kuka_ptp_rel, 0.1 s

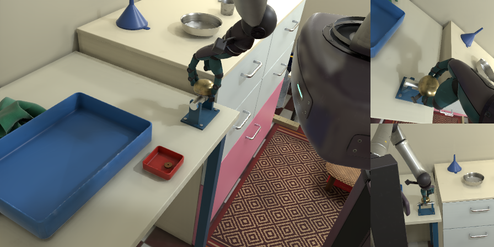R joints 31 76 -34 113 -38 -57 38, 305 -338 884, 0 0 -100, 86 -51 0, 49, tips 16 14 125, 24 78 126, 6 77 125, -10 43 56, -22 42 51. Torso joints 882. Camera 247 475 1373, 10 -79 -61, -98 -18 7

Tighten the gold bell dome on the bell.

PTP_REL {A1 -3.00, A2 -0.67, A3 1.24, A4 0.15, A5 10.54, A6 6.99, A7 3.13}
GRIP(34.0)
